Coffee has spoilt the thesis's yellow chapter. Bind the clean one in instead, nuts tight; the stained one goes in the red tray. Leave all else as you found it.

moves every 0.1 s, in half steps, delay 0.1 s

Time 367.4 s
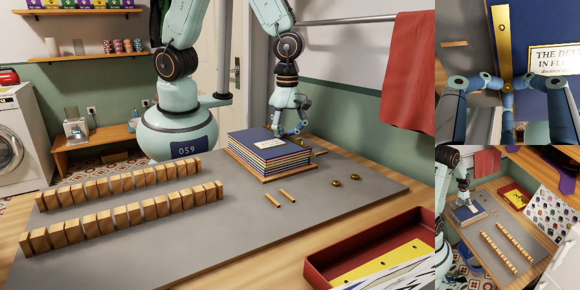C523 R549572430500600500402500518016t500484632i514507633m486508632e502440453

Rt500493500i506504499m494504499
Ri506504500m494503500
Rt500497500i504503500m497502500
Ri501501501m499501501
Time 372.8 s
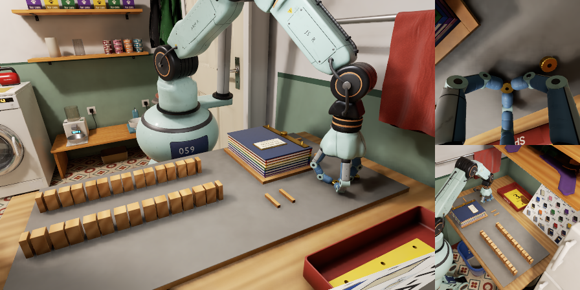C523 R570588383500600500576500434015t500484632i513507632m487507631e520470427

R500460500
R500434500
R499418503500498500500
R495414510500486500500
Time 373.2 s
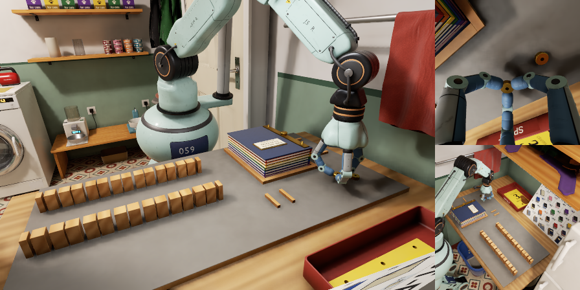C523 R570580383500600500576500434015t500484632i513507632m487508632e518466430

R490424523500470500500
R480454542501438502500
R473480556501410502500
R469496564500400500500
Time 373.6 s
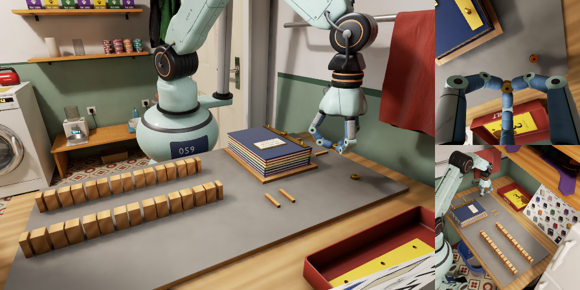C523 R568565388500600500590500456015t500484632i513507632m487508632e512456436

R467500569500396500500
R468500571501396502500
R469500568501398502500
R468500566500396500500
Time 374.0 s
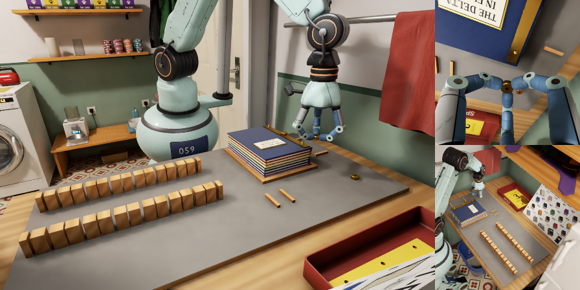C523 R561565403500600500595500531015t500484632i513507632m487508632e507447444

R466498567500398500500
R467498569501396502500
R469500568501398502500
R468500566503398501500
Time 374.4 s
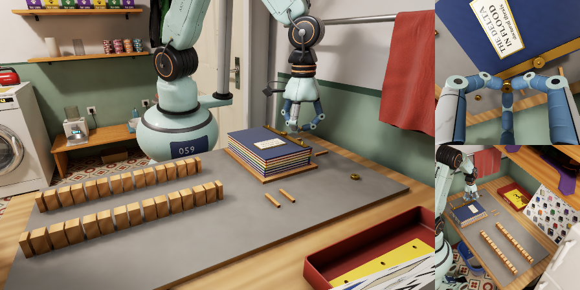C523 R554564418500600499545501589015t500484632i513507632m487508632e501441451

R467500569503396501500
R466500567500398500500
R467500569500396500500
R470500566500402500500
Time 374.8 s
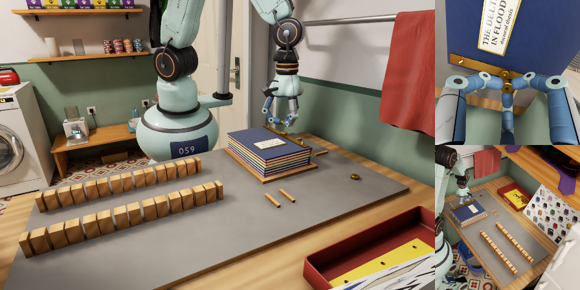C523 R548565433500600500470500595015t500484632i513507632m487508632e496436457

R471500559502410499500
R478500547503428501500
R485500532501452502500
R491500516500474500500
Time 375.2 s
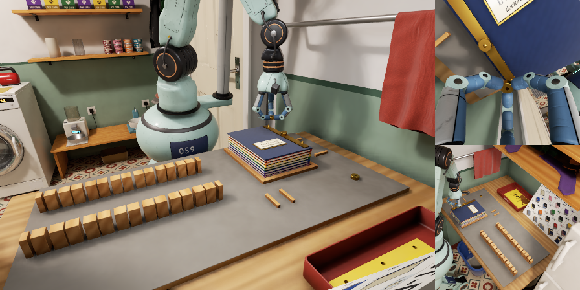C523 R542564446500600500418500557015t500484632i513507632m487508632e491433462

hold
hold
hold
R500510500
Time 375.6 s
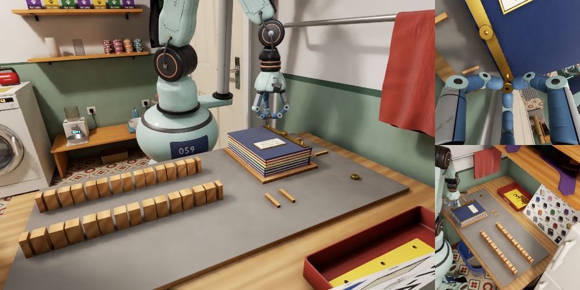C523 R541564448500600500412500547015t500484632i513507632m487508632e490433463

R500518500m505496496
R500522500
R500520500
hold
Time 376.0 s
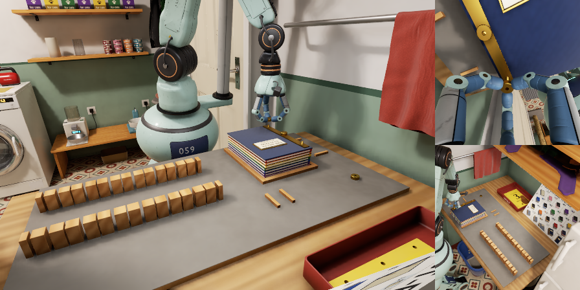C523 R541568448500600500412500547015t500484632i513507632m487507631e493434462

R500502500
hold
hold
R500502500
R500508500
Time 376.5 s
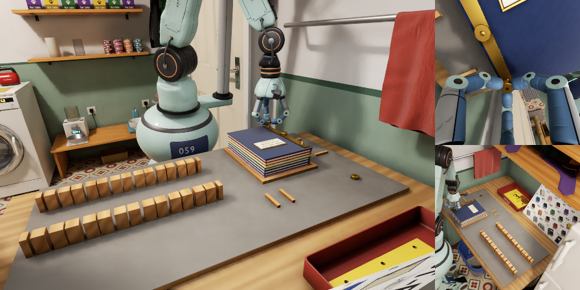C523 R541569448500600500412500547015t500484632i513507632m487507631e494434462

R500510500
R500510500
R499510498
R499512498
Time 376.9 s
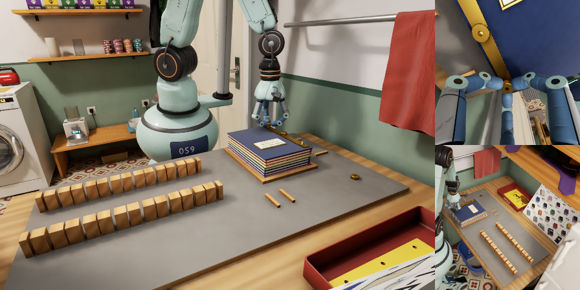C523 R541571448500600500412500547015t500484632i513507632m487507631e495435461

R500510500i495496496
hold
R500498500
hold
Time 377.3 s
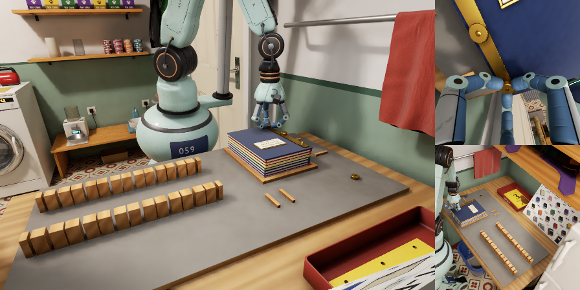C523 R541572448500600500412500547015t500484631i513507631m486507631e497436460

hold
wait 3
R501500497500526500500t500506497i493495495m509496495
R501500497500574500500t500506496i492494494
R500500500500606500500m509495494
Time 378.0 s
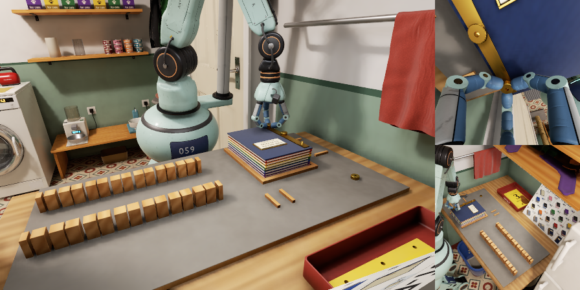C523 R541572448500600500416500554015t500484631i513507631m486507631e496436460

R500500500502618499500m509494494
R499500498502620499500
R499500498501616502500
R499500498501616502500
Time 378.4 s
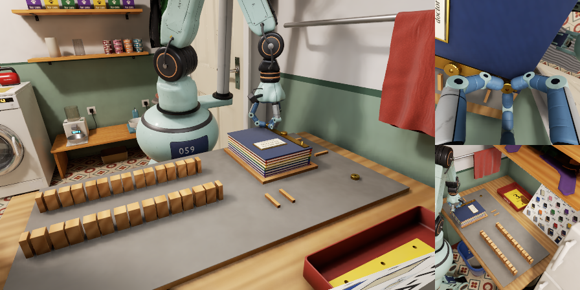C523 R541572448501600500484500599015t500485631i513507631m487508631e496436460

R499500498500616500500
R499498498500620500500
R499498498500618500500
R499500498500618500500
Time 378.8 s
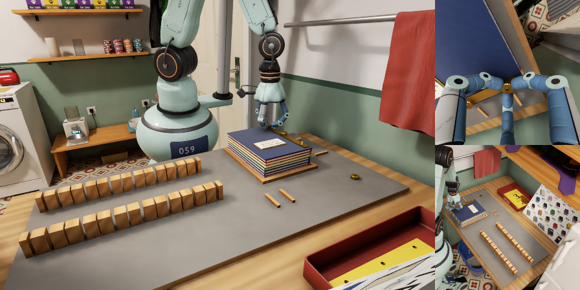C523 R541572448500600500566500575015t500485631i513507631m487508631e497436460

R499500498500616500500
R499500498500616500500
R499500498500616500500i490495494m508493494
R499498498502618499500
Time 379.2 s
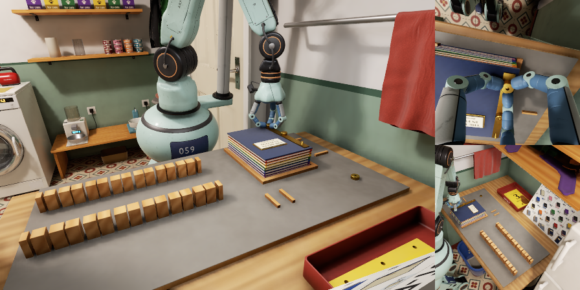C523 R541572448500600500600500497015t500485631i514507632m487508631e497436460

R499498498502620499500
R498500501500618500500
R498500501500618500500
R500498500500620500500
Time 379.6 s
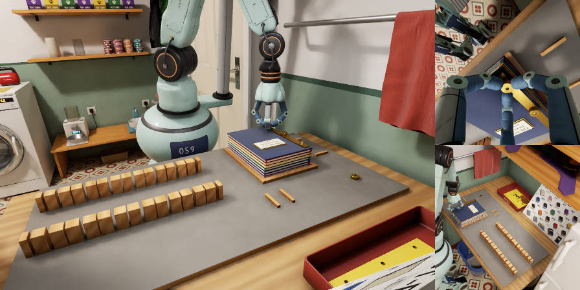C523 R541572448500600500561500421014t500484631i514507632m487507631e497436460

R500498500500620500500
R500500500500616500500
R500500500500616500500
R500498500500618500500
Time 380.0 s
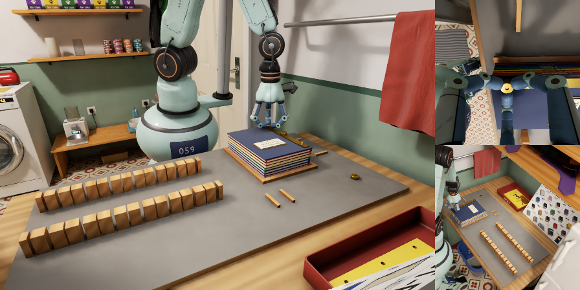C523 R541572448500600500477500403014t500484631i513507632m487507631e497436460

R500498500500616500500
R500500500500616500500
R500500500500618500500
R502498499500594500500
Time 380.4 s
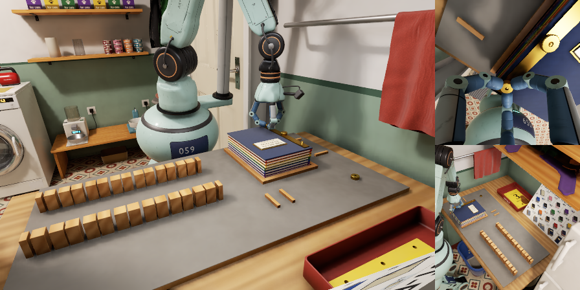C523 R541572448500600500410500456014t500484631i513507632m487507631e497436460

R502498499500546500500
hold
hold
Rt500505498i493497496m507496496
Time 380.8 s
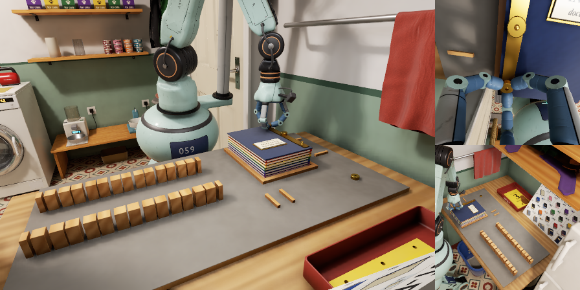C523 R541572448500600500400500498014t500484631i513507632m487507632e496436460

R502498499500502500500t500502500i497499499m502498499
R502498499500496500500t500499500i501500500m499500500
R500498500500452500500t500497500i503501500m497501500
R500500500500406500500t500496499i503501499m498501499
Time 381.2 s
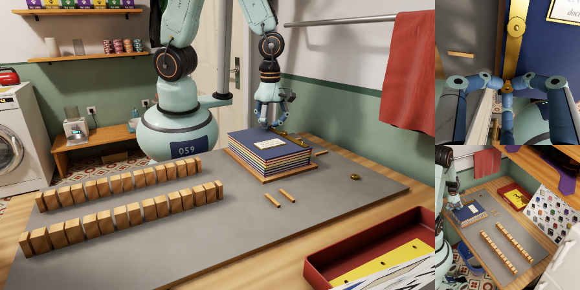C523 R541572448500600500400500497016t500484632i513508632m486507633e496436460

R500500500500384500500
R500500500500380500500t500499500
R500500500500380500500i502501500m499501500
R500500500500382500500t500500501i501501501m499502501
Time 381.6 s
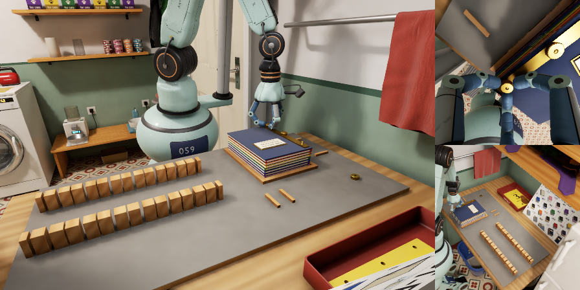C523 R541572448500600500432500427022t500480631i516508631m484508632e496436460

R500500500500382500500i501501501
R500500500500382500500i501501501m499501501
R500500500500382500500
R499500498500382500500
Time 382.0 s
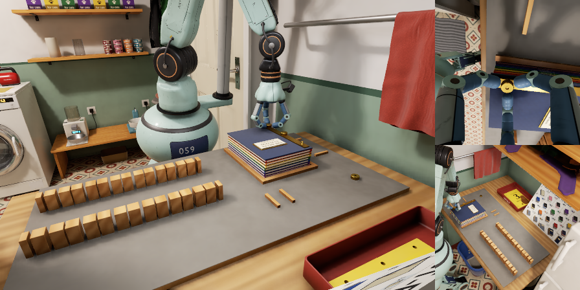C523 R541572448500600500514500401024t500480632i517509632m483510632e496436460

R499500498500380500500
R500500500500382500500
R500500500500380500500
R500500500500382500500
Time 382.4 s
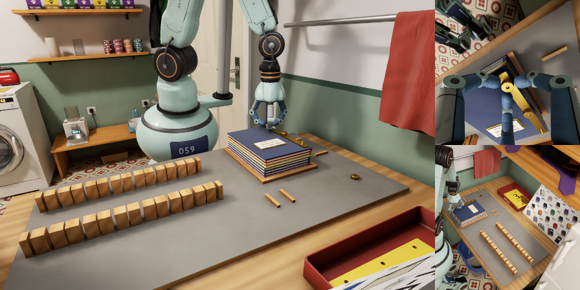C523 R541572448500600500586500449024t500480632i518510632m483510633e496436460

R500500500500380500500
R500500500500382500500
R500500500500380500500
R500500500500382500500
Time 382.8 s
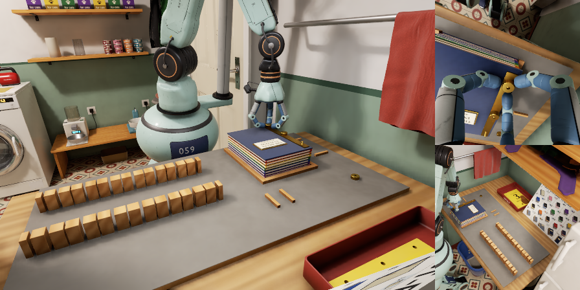C523 R541572448500600500594500535024t500480632i518510632m483510633e496436460

R500500500500382500500
R500500500500382500500
R500500500500380500500
R500500500499380498500
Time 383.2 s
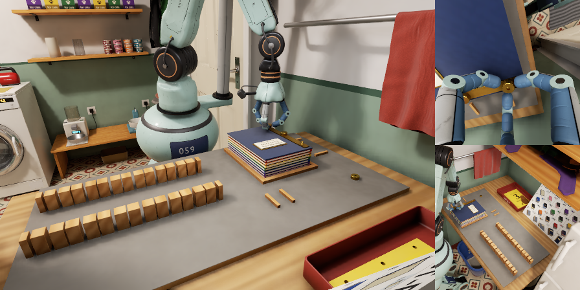C523 R541572448500600500532500595024t500480632i518510632m483510633e496436460

R501500502499380498500
R500500500500384500500
R500502500498382501500
R500502500500388500500t500505500i496498500m504498500
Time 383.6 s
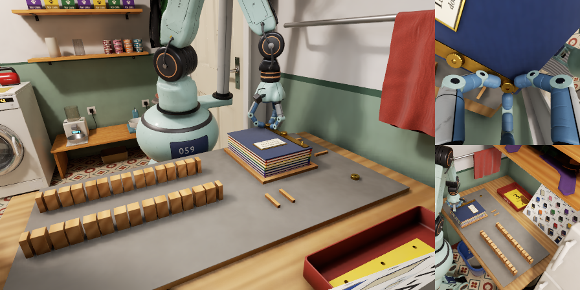C523 R541572448500600500446500584024t500480632i518510632m483510633e496436460

R500500500500430500500
Rt500505500i496498500m505498500
Rt500504500i496498500m501500500
Rt500499500i498499500m500500499
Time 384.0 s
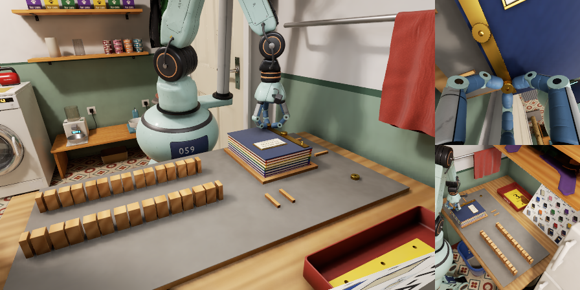C523 R541572448500600500411500545018t500484633i515508633m485509633e497436460

Rt500502498i496498497m505497496
Rt500505496i493496494m509494494
Rt500506496i492496494m510494494
R500500500500508500500i493496495m509495495
R500500500500548500500
R500500500500592500500
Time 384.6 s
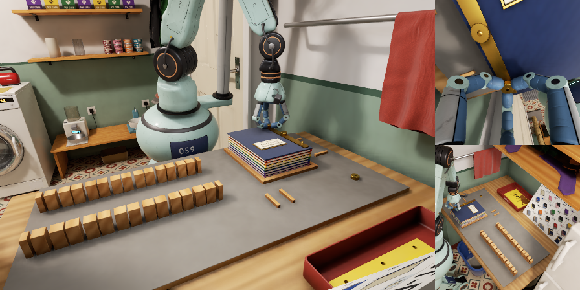C523 R541572448500600500412500547015t500485632i513507632m486508632e497436460

R500500500500614500500i492496495
R500500500500620500500t500506496i491496494m509494494
R500500500500620500500t500507496i490495494m510493493
R500500500500620500500i489495493
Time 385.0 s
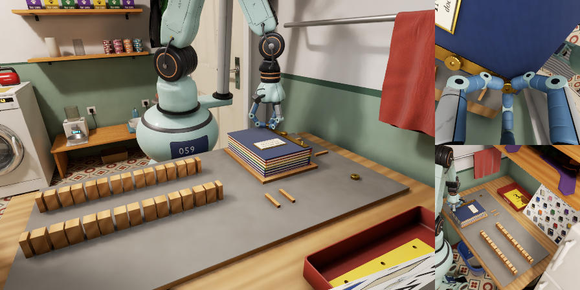C523 R541572448500600500470500595014t500485632i513507632m487508632e497436460

R499500498500620500500
R499500498500618500500
R500500500500618500500
R500500500500618500500
